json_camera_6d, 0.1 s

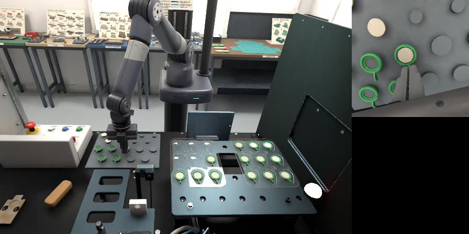R -211 137 878, -4 83 56, 100 -1 9, 1. Base. Camera 646, 4 -83 -56
{"arm": {"position": [-0.211, 0.137, 0.878], "rotation": [-0.081, -0.557, 0.827, 0.996, -0.012, 0.089], "gripper": 0.001}, "base": [0.000, 0.000, 0.000]}

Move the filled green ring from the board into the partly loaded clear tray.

{"arm": {"position": [-0.209, 0.129, 0.871], "rotation": [-0.081, -0.556, 0.827, 0.996, -0.012, 0.089], "gripper": 0.000}, "base": [0.000, 0.000, 0.000]}
